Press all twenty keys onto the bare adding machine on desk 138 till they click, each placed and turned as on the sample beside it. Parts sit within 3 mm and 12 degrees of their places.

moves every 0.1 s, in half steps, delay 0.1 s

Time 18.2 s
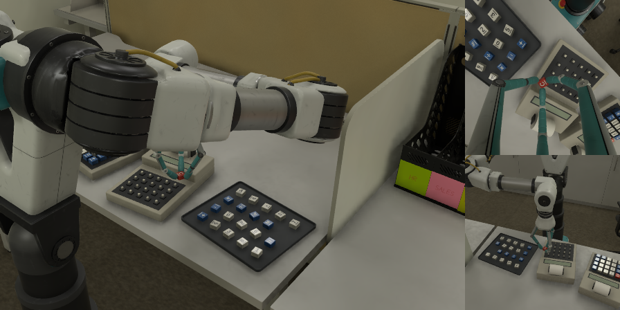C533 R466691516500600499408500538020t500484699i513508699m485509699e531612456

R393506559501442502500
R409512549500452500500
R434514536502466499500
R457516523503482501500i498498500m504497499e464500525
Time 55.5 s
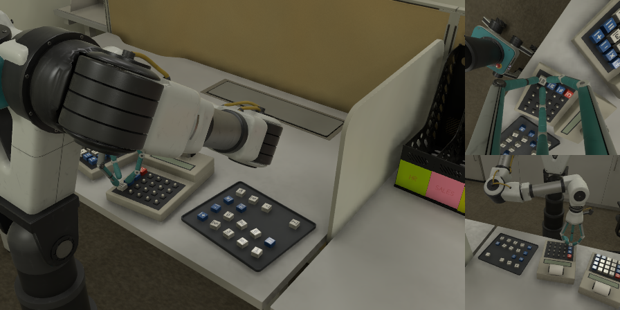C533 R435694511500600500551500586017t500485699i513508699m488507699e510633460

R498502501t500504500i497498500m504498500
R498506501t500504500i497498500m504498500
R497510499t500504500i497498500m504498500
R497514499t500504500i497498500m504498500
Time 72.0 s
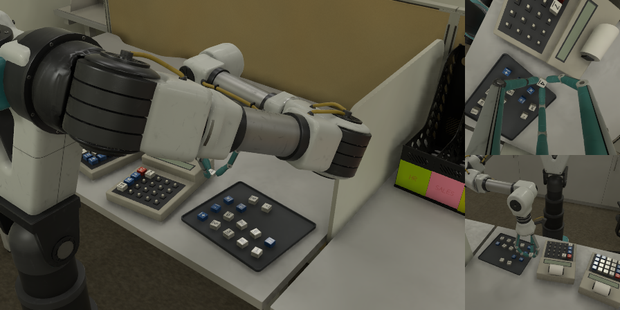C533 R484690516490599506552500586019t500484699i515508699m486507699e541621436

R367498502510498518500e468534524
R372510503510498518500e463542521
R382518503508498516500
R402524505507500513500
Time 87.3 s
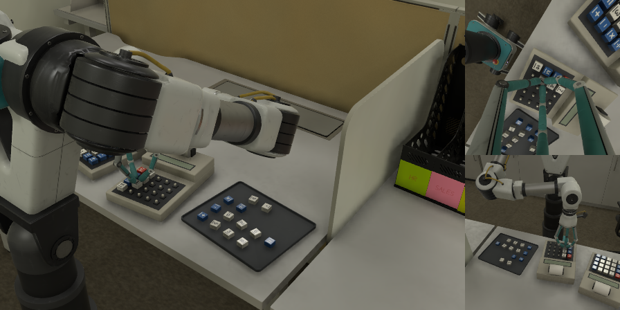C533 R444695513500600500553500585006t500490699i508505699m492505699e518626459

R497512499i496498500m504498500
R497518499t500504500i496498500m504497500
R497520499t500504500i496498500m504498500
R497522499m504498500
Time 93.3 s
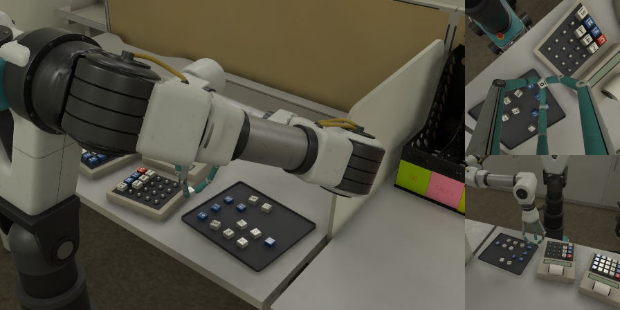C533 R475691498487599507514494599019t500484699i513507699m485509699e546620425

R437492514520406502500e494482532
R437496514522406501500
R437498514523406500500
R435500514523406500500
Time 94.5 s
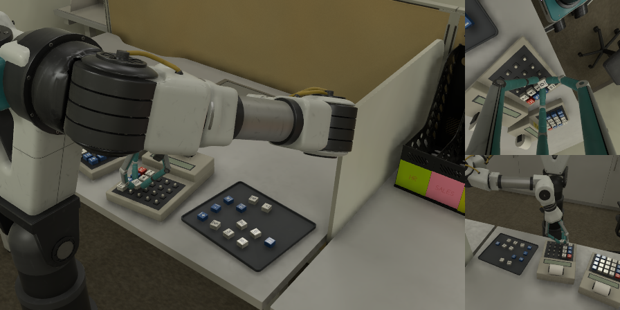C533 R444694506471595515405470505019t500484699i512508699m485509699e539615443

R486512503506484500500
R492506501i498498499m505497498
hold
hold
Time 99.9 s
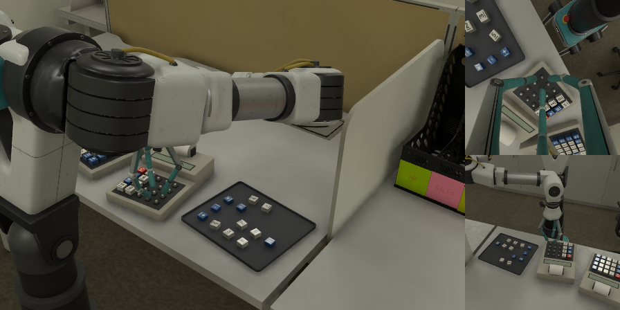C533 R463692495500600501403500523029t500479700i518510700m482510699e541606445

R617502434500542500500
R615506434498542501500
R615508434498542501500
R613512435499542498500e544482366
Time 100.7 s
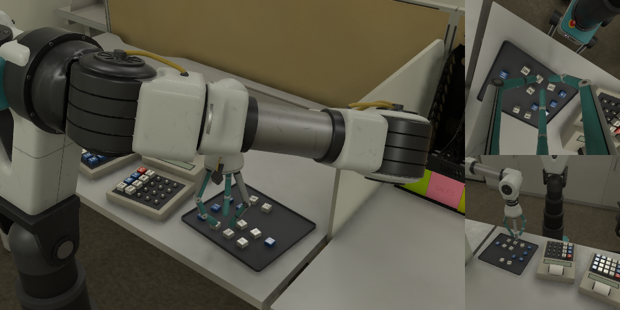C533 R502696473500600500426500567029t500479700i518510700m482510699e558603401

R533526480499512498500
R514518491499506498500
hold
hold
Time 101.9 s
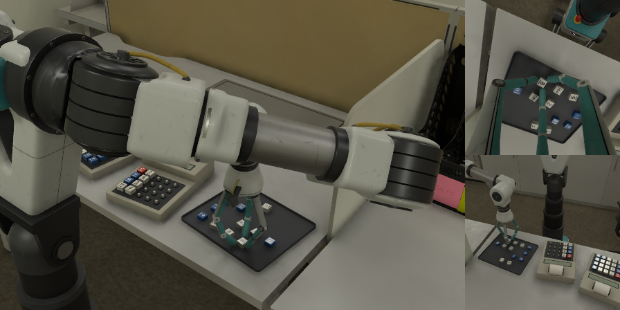C533 R508705469500600500431500573021t500483700i515508700m485509700e557606397

Rt500503499i496498499m504498499
R497500499i495498498
Rm504498498
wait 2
R494486502500502500500i496498499
R488470508501508502500
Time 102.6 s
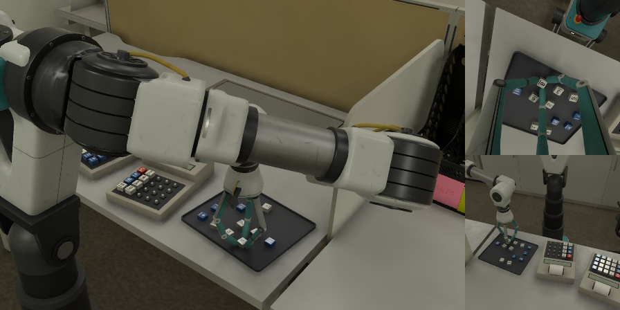C533 R508705469500600500432500573020t500485699i514508699m485508699e557606397

R475452526501522504500
R458444542503536508500e500488536
R438446564501550510500e497496558
R422452578503558514500e489508572
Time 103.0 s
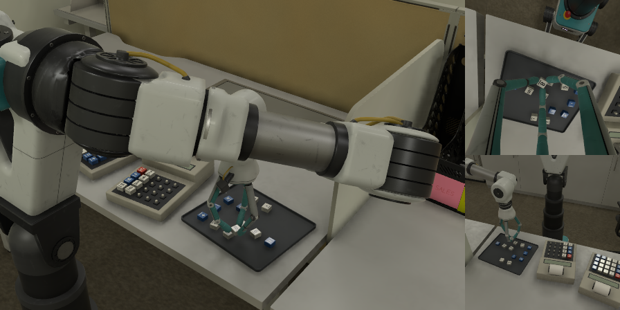C533 R502697476497600502446497584020t500485699i514508699m485508699e557604403

R412462588503562516500e483518578
R408470589502564518500
R409480591500564519500
R409486591500564519500
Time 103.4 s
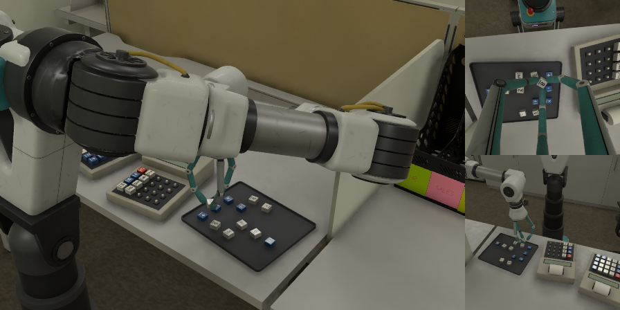C533 R487691492488599506482492598020t500485699i514508699m485508699e553609418

R407492592498564520500
R407496590498564520500e456540573
R408502589497562520500e452542568
R412508586497558520500e450544562
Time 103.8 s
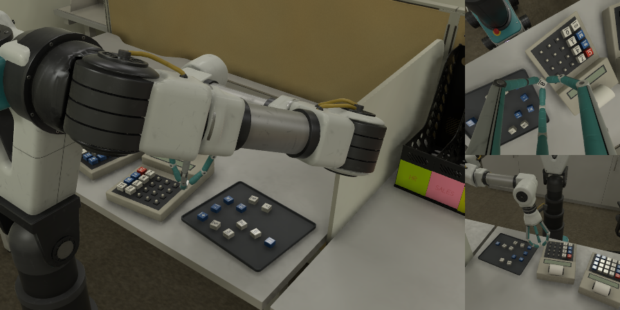C533 R471691508480597510521494598020t500485699i514508699m485508699e545616432

R424516573496550518500e453544548
R438520558497542516500
R458520538500528511500
R475518519
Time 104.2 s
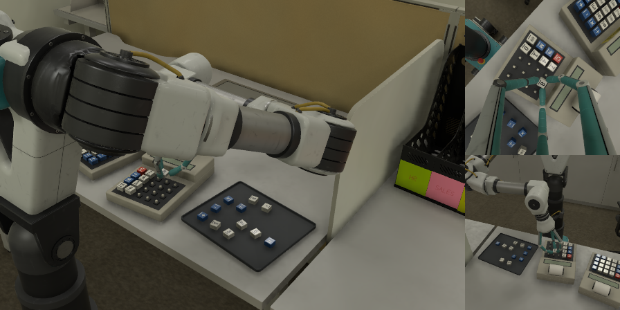C533 R459694519474596513546500589020t500485699i514508699m485508699e537623440

R488510508
hold
hold
hold
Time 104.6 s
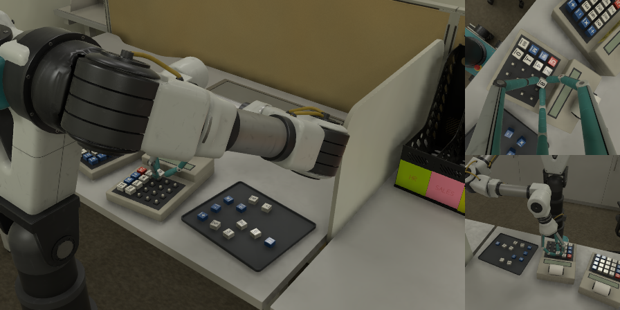C533 R458695521473595515548500588020t500485699i514508699m485508699e536624440

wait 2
R497502499501500502500
R497506499501500504500
R496508499
R496508501
R494506502i495499499m505499499
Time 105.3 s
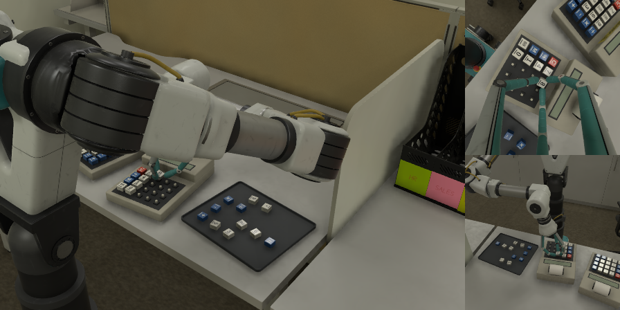C533 R457697521471595515548500588020t500485699i514508699m485508699e536625439

R496506501
hold
R497500499
hold
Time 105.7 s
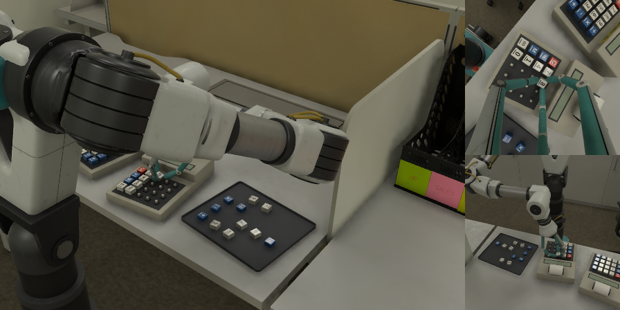C533 R457698521471595515548500588020t500485699i514508700m485509699e536626439

hold
R497498499498500501500t500501500i497499499m502499499
Rt500499500i500499500m500499500
Ri501501500m499501500
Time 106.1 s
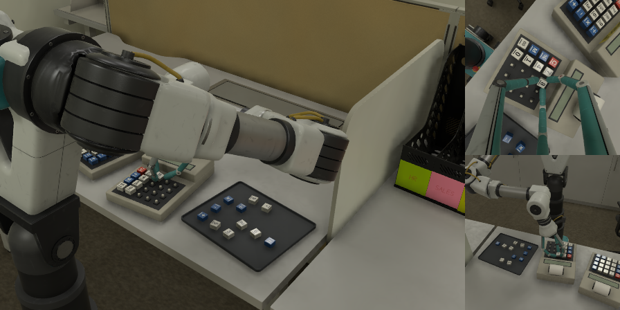C533 R457698521471595515548501588020t500485699i514508700m485509699e536626439

Rt500498500i502501500m499501500
Rt500498500m498501500
Rm499501500
Ri501501500
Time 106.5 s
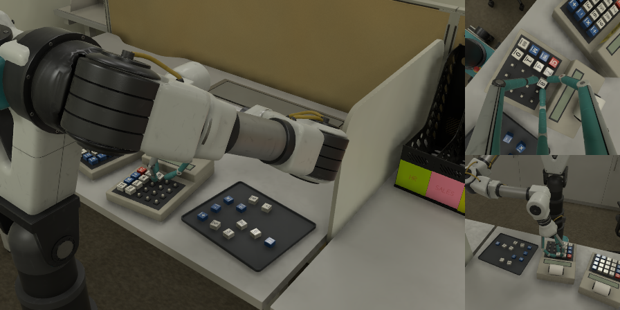C533 R457698521471595514548501588024t500482699i515509700m483510699e536626439

Rm501500500
Ri502501500
hold
hold
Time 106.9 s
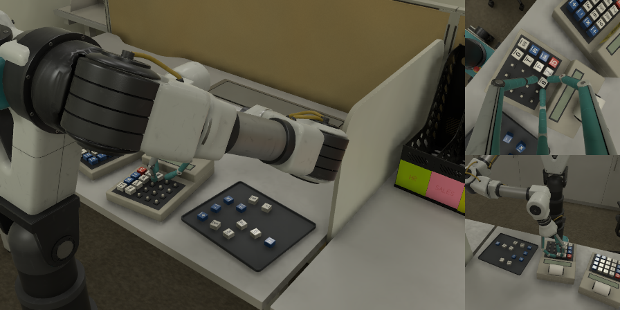C533 R457697521471595514548501588025t500482699i516509699m484510699e536626439

R494492502497500492500i502501501
R492484503493500486500
R487478505486498473500
R483478506483500464500t500502500i497498499m502498500
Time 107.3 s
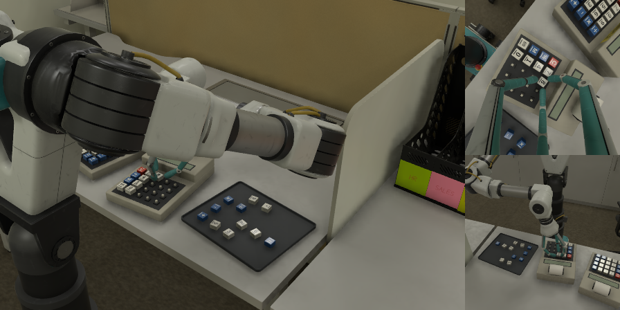C533 R457696521478597511548501588026t500482699i518510700m484510699e534623445

R483484506480500460500t500504500i494497499m504497500
R485490505483500464500t500504500
R490496501487500475500t500504500i496498500m504498500
R494498500t500504500i497498500m504498500
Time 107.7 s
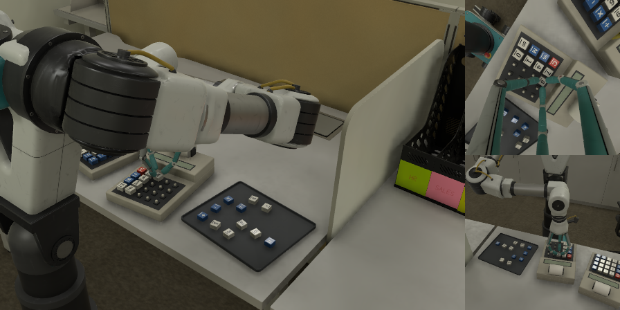C533 R456694521498600501548500588015t500486699i512507699m488507699e524618458

R497502499t500504500i496498500m504498500
R499504498t500504500i496498500m504497500
R497510499t500504500i496498500m504497500
R497514499t500504500i496498500m504497500
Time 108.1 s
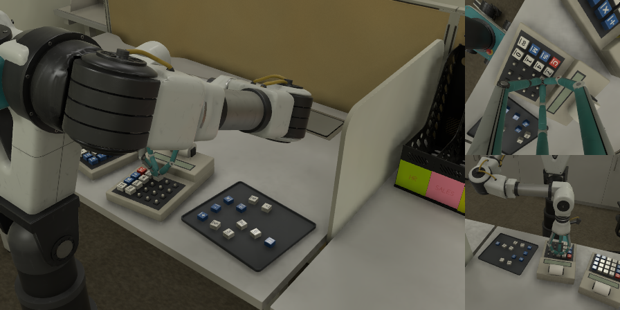C533 R456695521500600500548500588004t500492699i507505699m493504699e523619459

R496518499t500504500i496497500m504498500e499502498
R497520499t500505500m504498500
R497522499t500502499i497498499m504499499
Rt500504498i495497498m506497498
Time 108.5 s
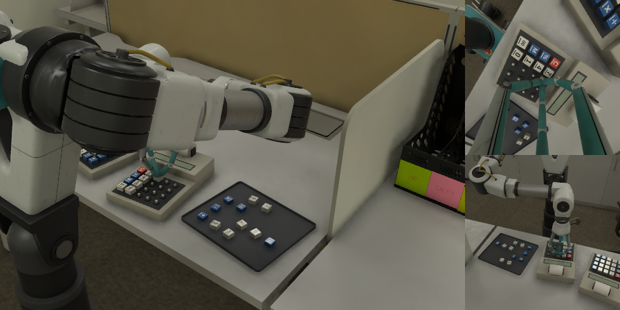C533 R456696521500600500548500588000t500494700i505504699m494503699e523618459

hold
Rt500504499
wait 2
R497504499
R499492498m505498499
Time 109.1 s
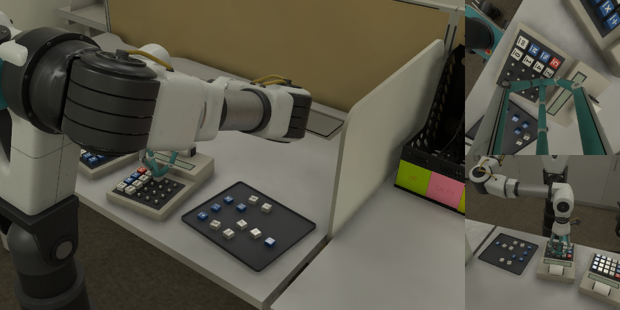C533 R456696521500600500548500588000t500494699i505503699m494503699e523618460

R505486490500498500500t500499500i500500499m501500500
R516480480500494500500t500491500i507504500m493504500
R537478460500486500500t500486500i512507500m488507500
R558482442500480500500t500488501i512506501
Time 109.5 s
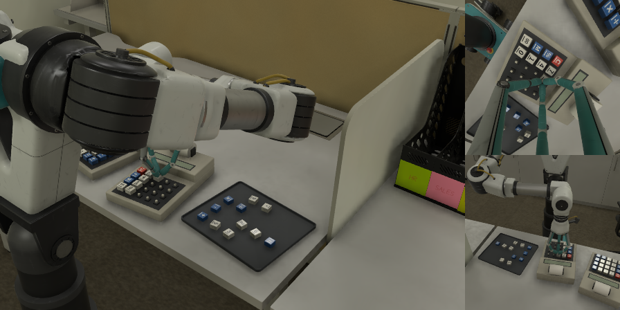C533 R459694518500600500545500589015t500485699i511507699m488506699e527617457

R577488422500472500500
R587494410500468500500m498502500e585476409
R592498406500466500500e581474399
R592504406500464500500e576474391
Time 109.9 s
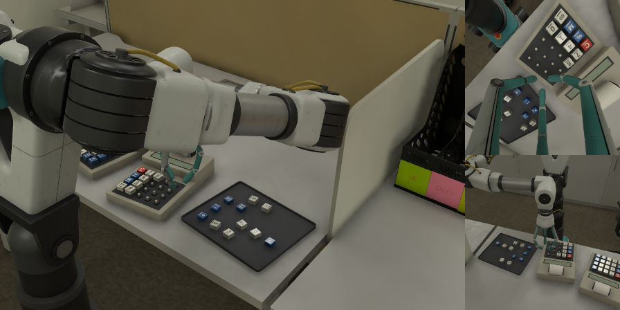C533 R474692504500600501528499596029t500479700i518510699m482510699e541613442

R588512408497464499500e567478388
R583520411497466499500e556480389
R570528427497472499500
R555532445500476500500
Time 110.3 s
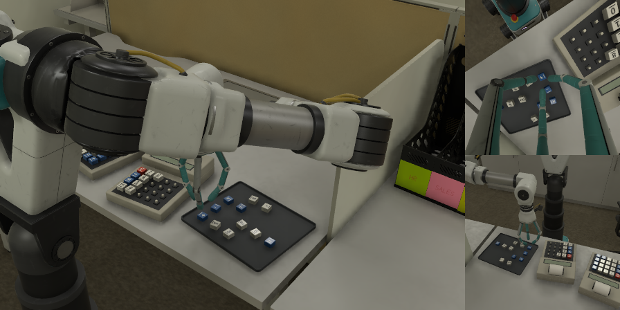C533 R489696488500600500508500600029t500479700i518510699m482511699e551610423

R532532465500484500500
R517526481
R504516492
hold
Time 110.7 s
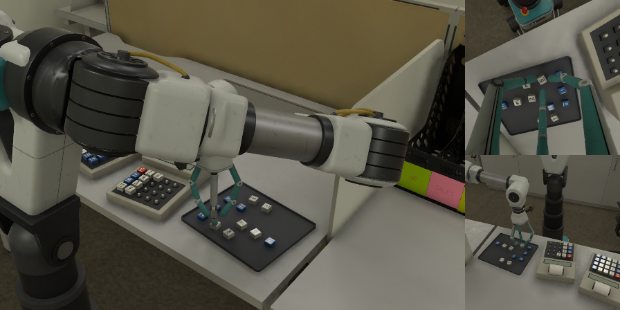C533 R493701484500600500501500600029t500479700i518510699m482511699e552611416

R498500501499500498500
hold
hold
R497506499
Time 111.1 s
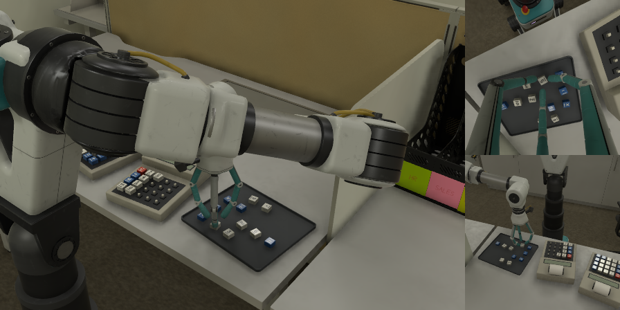C533 R493701484500600500501500600029t500479700i518510699m482511699e552611417

R499514498500498500500
R499520498
R498518501t500504500i498499500m502499500
R497514499t500506500i496498500m504498500
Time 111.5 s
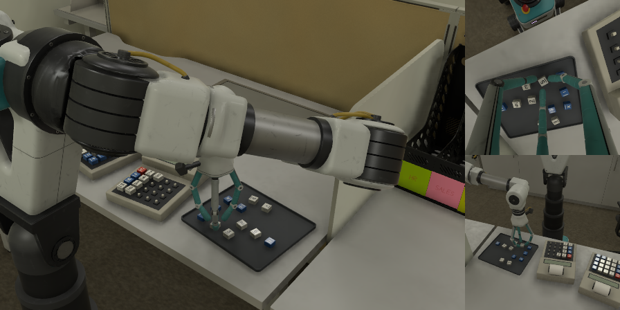C533 R494704484500600500500500600028t500480700i518510699m483510699e552613416

R496510499t500506499i496498500m504498500
R497504499i496498500m504497500
Rt500503499i497499499m503498499
Rt500504499i496498498m504497498
hold
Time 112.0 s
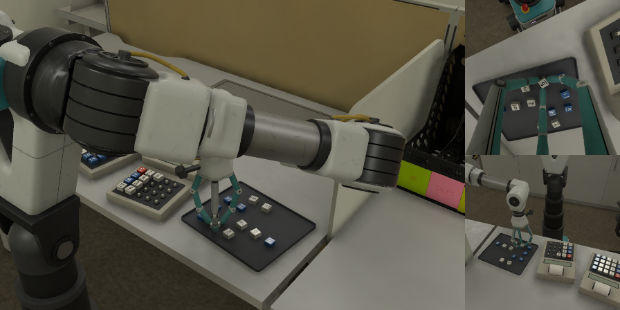C533 R493705484500600500500500600020t500485699i515508699m485509700e552613416

Ri497498499
Rt500503499
hold
hold
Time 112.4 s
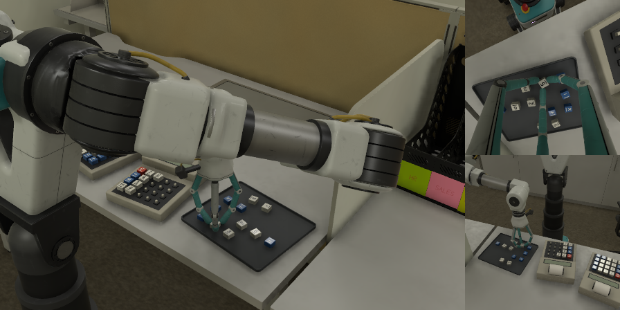C533 R493705484500600500500500600020t500485699i514508699m485509699e552613416

hold
R496488501500496500500
R491474505501488502500
R476458517503468503500
R462450530506448506500
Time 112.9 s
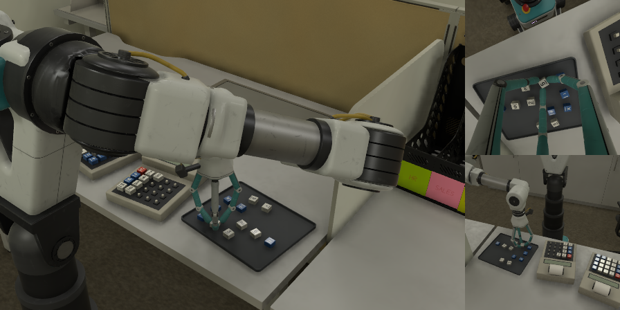C533 R493703484499600500496500600020t500485699i514508699m485509699e552612417

R444450545509428507500e498464547
R431454556510416511500
R422462561514410510500
R417470565517408511500
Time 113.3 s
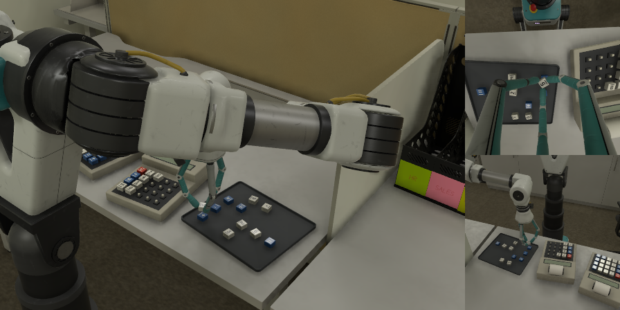C533 R483695492493600504454493589020t500485699i514508699m485509699e551606427

R415478566520408510500i496499499m504496499
R416484568522410509500
R415494566524412508500
R418502563525416506500
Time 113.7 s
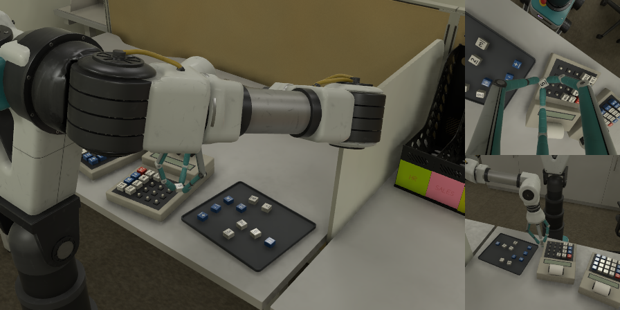C533 R468691504484598509416481551020t500485699i514509699m485509699e546605438

R429510552523426505500e472500546
R444516541520440503500
R464518525513462502500
R479516514509480501500
